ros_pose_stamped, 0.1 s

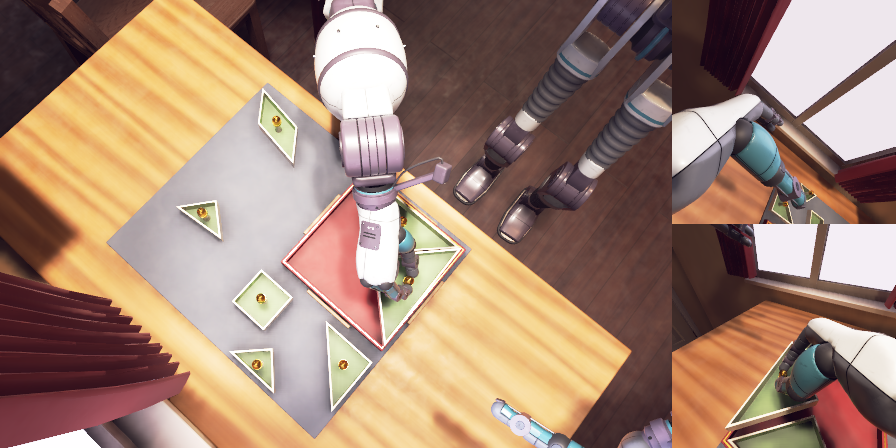R 631 -89 104, -13 48 -87, 97 26 0, 2, tips 22 42 153, 25 74 154, 9 55 78. L 785 125 314, 37 -83 -42, -82 -50 26, 119, tips 21 14 152, 30 -130 154, 6 -130 154. Camera 809 -103 977, -19 -15 -97, -64 77 1
right_pose: {position: {x: 0.6307, y: -0.0894, z: 0.1041}, orientation: {x: -0.587, y: -0.767, z: -0.158, w: 0.205}}
right_gripper: {position: 0.0017}
right_thumb: {thumb_x: 0.0217, thumb_y: 0.0425, thumb_z: 0.1528}
right_index: {index_x: 0.0245, index_y: 0.0737, index_z: 0.1544}
right_middle: {middle_x: 0.0091, middle_y: 0.0554, middle_z: 0.0782}
left_pose: {position: {x: 0.7853, y: 0.1252, z: 0.3136}, orientation: {x: 0.767, y: -0.350, z: 0.405, w: 0.355}}
left_gripper: {position: 0.1190}
left_thumb: {thumb_x: 0.0214, thumb_y: 0.0135, thumb_z: 0.1519}
left_index: {index_x: 0.0299, index_y: -0.1296, index_z: 0.1536}
left_middle: {middle_x: 0.0058, middle_y: -0.1301, middle_z: 0.1545}

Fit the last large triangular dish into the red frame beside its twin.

right_pose: {position: {x: 0.6292, y: -0.0887, z: 0.0980}, orientation: {x: -0.597, y: -0.762, z: -0.162, w: 0.193}}
right_gripper: {position: 0.0000}
right_thumb: {thumb_x: 0.0239, thumb_y: 0.0524, thumb_z: 0.1499}
right_index: {index_x: 0.0258, index_y: 0.0644, index_z: 0.1514}
right_middle: {middle_x: 0.0091, middle_y: 0.0554, middle_z: 0.0781}
left_pose: {position: {x: 0.7851, y: 0.1250, z: 0.3137}, orientation: {x: 0.767, y: -0.350, z: 0.405, w: 0.355}}
left_index: {index_x: 0.0299, index_y: -0.1295, index_z: 0.1536}
